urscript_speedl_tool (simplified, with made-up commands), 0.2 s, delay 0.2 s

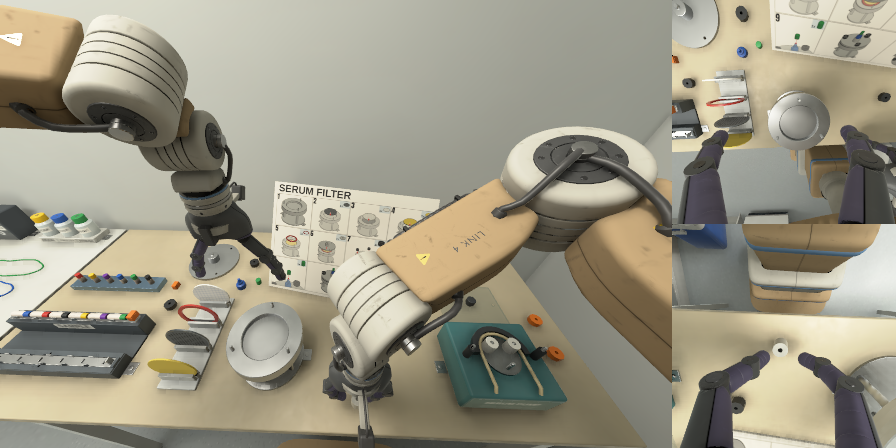R 36 496 121, 0 100 0, -100 0 3, 32, tips 0 -25 146, 0 24 147. L -175 324 261, 0 100 0, 100 0 -4, 126, tips 0 75 146, 0 -74 147. Base. Camera 554, 0 63 78, 100 0 0

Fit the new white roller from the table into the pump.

right: speedl(in_tool([-0.003, -0.002, 0.001, 0.00, 0.00, 0.00]), a=5)
right: rq_move(190)
right: set_thumb([0.000, 0.000, 0.000])
right: set_index([0.000, 0.000, 0.000])
left: speedl(in_tool([0.000, 0.000, 0.000, 0.00, 0.00, 0.00]), a=5)
left: rq_move(0)
left: set_thumb([0.000, 0.000, 0.000])
left: set_index([0.000, 0.000, 0.000])
set_base([0.000, 0.000, 0.00])
